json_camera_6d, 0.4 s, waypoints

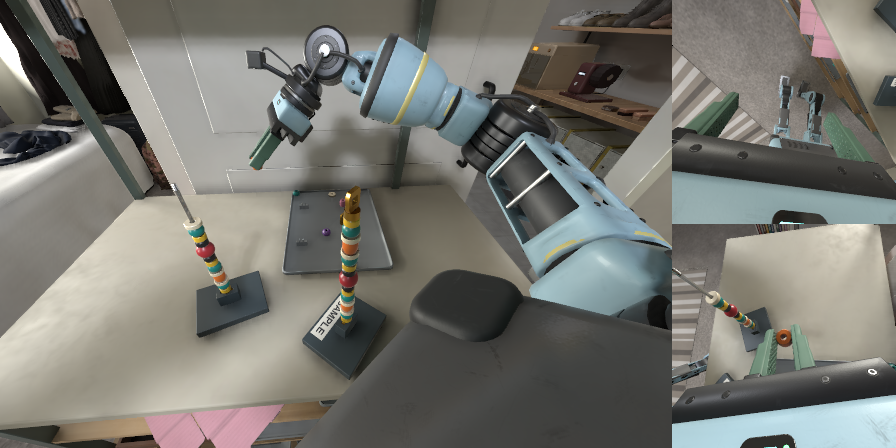R -149 -123 456, -66 68 33, -27 -63 73, 20. L -267 175 67, 0 76 65, 73 -44 52, 110. Base. Head -43 40. Camera 464, 0 -76 -65
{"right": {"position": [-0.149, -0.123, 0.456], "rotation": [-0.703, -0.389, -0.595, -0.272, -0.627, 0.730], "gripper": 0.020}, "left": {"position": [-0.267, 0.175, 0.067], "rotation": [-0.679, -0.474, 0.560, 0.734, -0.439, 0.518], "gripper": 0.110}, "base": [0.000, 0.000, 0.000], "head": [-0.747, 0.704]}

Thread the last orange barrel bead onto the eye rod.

{"right": {"position": [-0.176, -0.113, 0.361], "rotation": [-0.657, -0.313, -0.686, -0.432, -0.589, 0.683], "gripper": 0.014}, "left": {"position": [-0.267, 0.175, 0.067], "rotation": [-0.679, -0.474, 0.560, 0.734, -0.439, 0.518], "gripper": 0.110}, "base": [0.000, 0.000, 0.001], "head": [-0.744, 0.704]}
